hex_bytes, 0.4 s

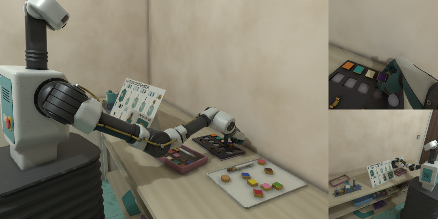R 318 505 1064, -9 90 42, 90 -11 43, 11, tips 15 31 124, 15 70 125, 7 44 65, -10 42 57, -22 41 52. Base. Camera 534, 0 30 95, 100 -1 0

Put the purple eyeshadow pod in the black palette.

7D98158118BE8CC870D2B7FD79280E7F886080C800800800800800800800800800800800800
